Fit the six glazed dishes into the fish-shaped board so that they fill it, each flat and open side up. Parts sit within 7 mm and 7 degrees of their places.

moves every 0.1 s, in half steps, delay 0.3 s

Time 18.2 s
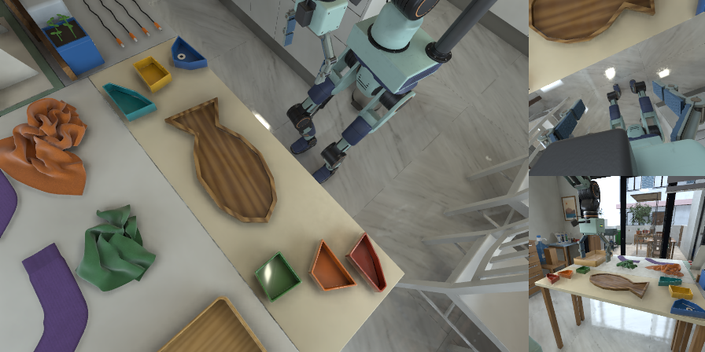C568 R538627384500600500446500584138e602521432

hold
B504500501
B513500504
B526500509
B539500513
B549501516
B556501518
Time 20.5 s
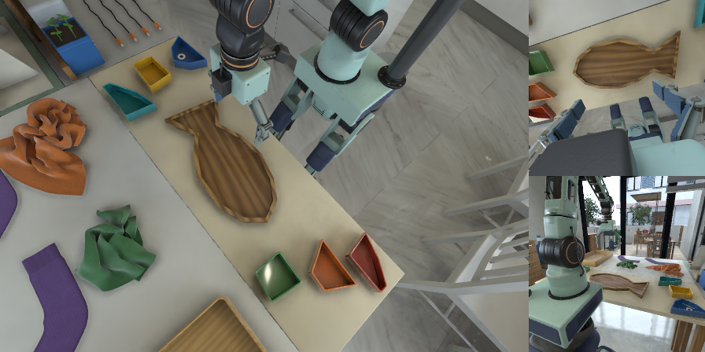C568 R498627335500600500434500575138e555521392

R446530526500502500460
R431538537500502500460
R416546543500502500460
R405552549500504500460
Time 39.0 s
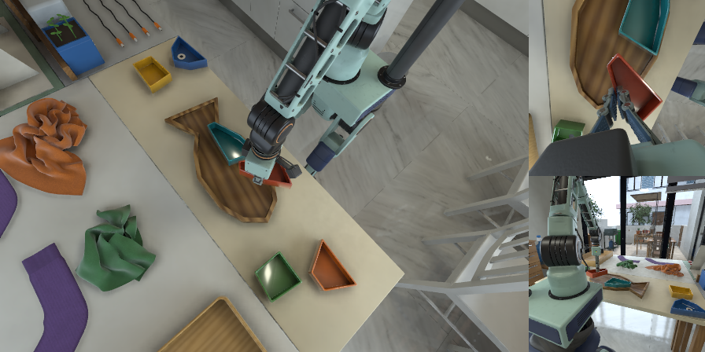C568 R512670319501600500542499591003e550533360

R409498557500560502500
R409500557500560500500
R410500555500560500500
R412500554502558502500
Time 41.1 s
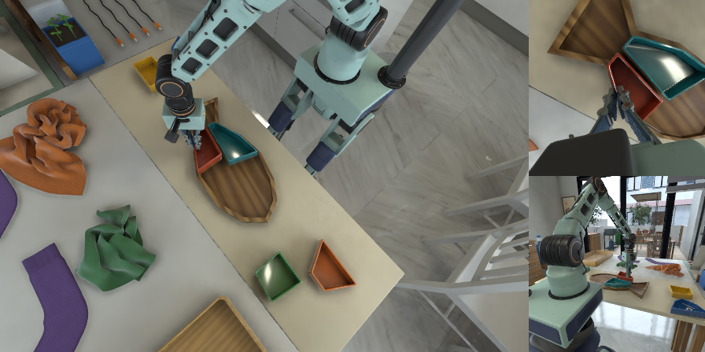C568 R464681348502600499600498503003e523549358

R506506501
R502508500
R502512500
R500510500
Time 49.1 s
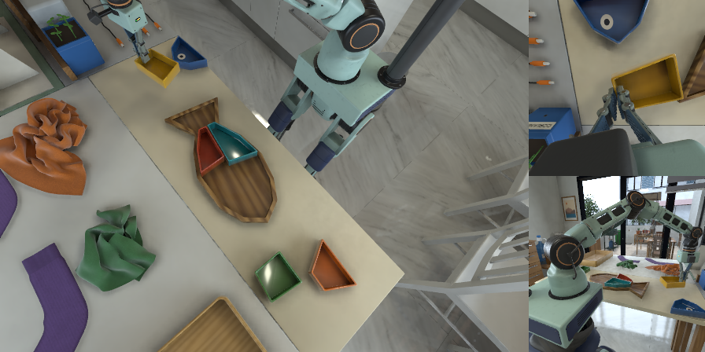C568 R415670420499600500586501449003e490569393

R563498410497440496500e544460462
R563498408497440496500e543462468
R563498410499440496500e542464474
R561500410501440496500
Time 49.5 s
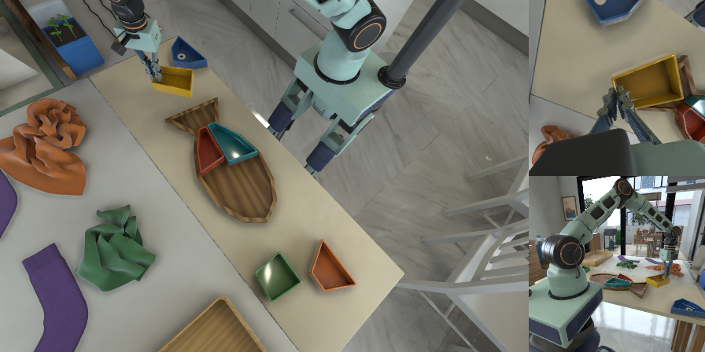C568 R429670400500600500600500494003e501556382

R561500410501442496500
R561498408499442496500
R561498408500440498500
R563498410500440498500
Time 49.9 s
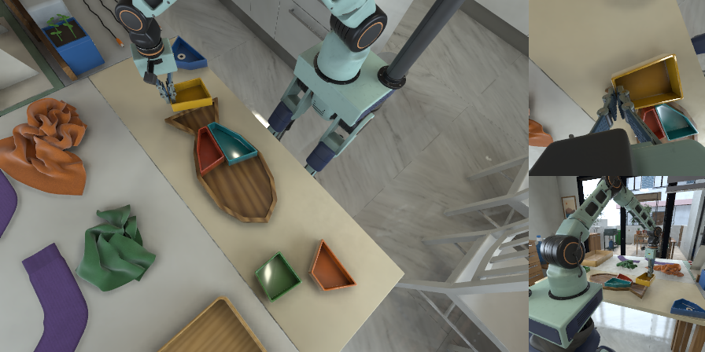C568 R443670379501600501592499540003e511548376

R561498410499442496500
R561498410501440496500
R561500408502440498500
R561498408500442500500
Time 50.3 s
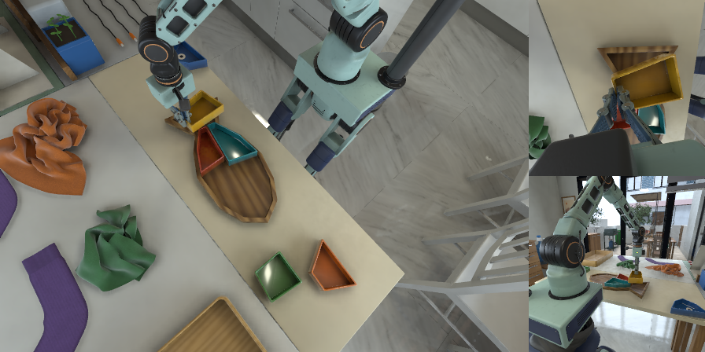C568 R457670359501600501564498577003e520543371

R563498408500440498500
R563498408502440498500
R559500408502440498500
R561500410500440500500
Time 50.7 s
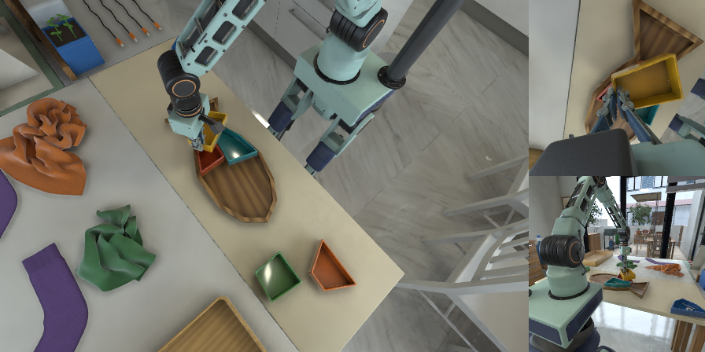C568 R471670339500600502523498597003e527540366

R561500410500442500500
R556502417500446500500
R547510431500456500500
R534514449500468500500
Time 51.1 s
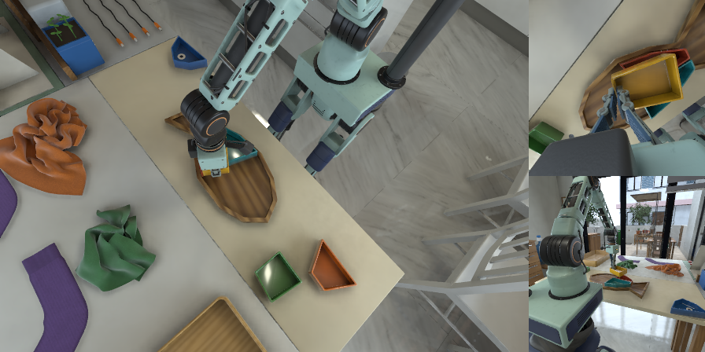C568 R485670319499600503476497597003e533541360

R521516468500478500500
R511526484500488500500
R503538495
R500538500
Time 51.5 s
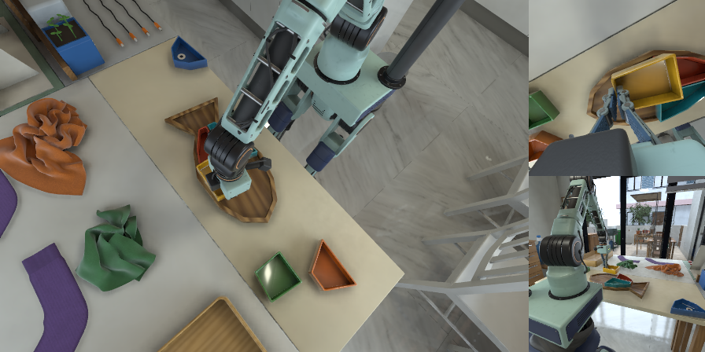C568 R494672305498600503448496585003e535543355

R500524502
R500508500
R500502500
hold
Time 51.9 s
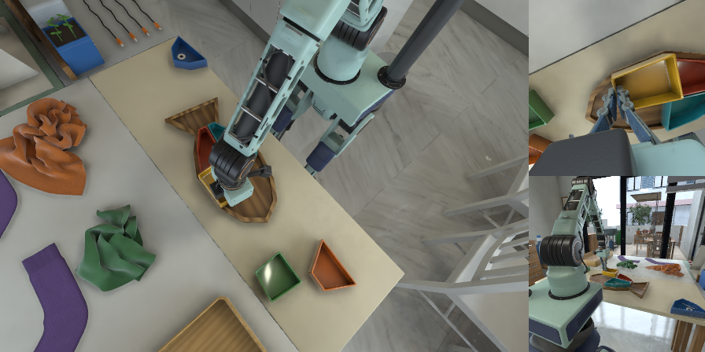C568 R495680304498600503445497584003e534547351

hold
hold
R501500504
R501502508
R502502510
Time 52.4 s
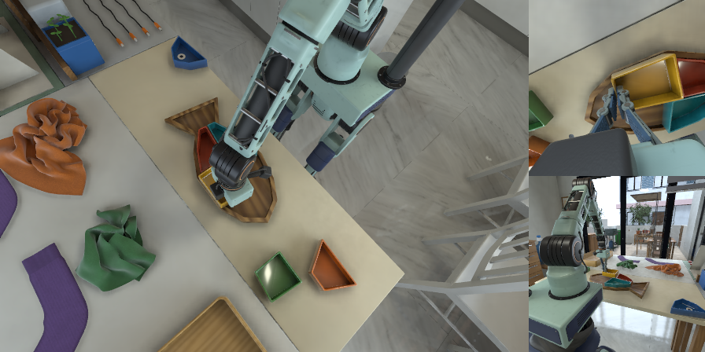C568 R495681304498600503445497584003e533548350

R504500509
R504500509
R504502509
R504502511500498500500
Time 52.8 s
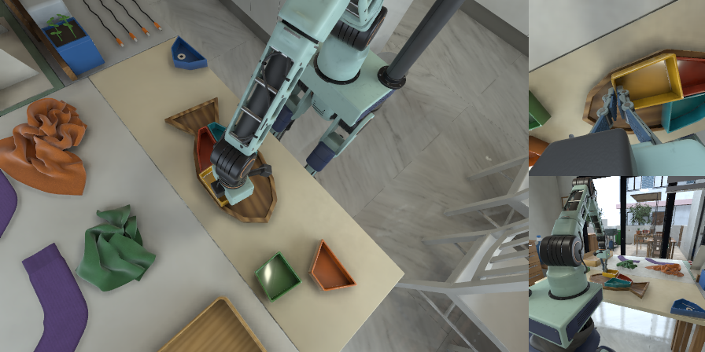C568 R496682305498600502445497584003e533548351

R504504509
R501508504
R500510500
R500510500
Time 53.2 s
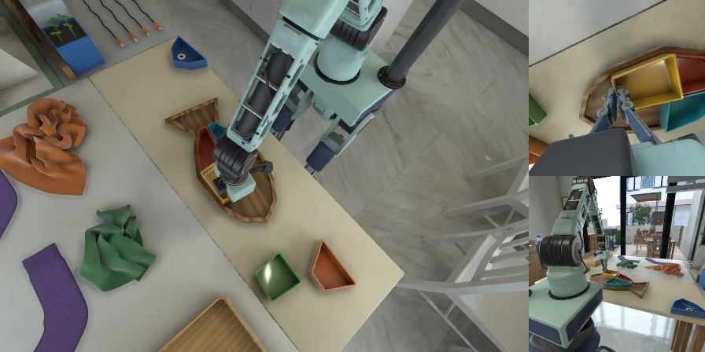C568 R496682307498600502445497583003e533547352

R498508500
R498510500500502502500
R498510500
R500510500
